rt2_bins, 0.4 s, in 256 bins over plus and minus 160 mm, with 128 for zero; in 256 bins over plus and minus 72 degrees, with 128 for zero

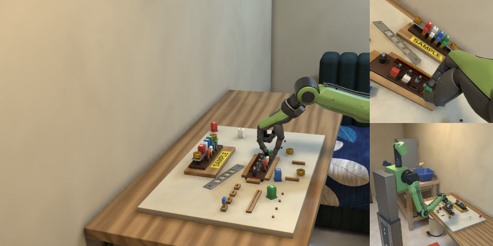R 495 -248 885, -1 1 -100, 95 -32 -1, 6, tips 15 31 125, 16 61 125, 6 43 74, -10 40 65. Base. Camera 611 1151 1491, 10 -93 -34, -100 -9 -5

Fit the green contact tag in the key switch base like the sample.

0 128 128 135 128 128 128 233 128 128 128 128 128 128 128 128 128 128 128 129 128 128 128
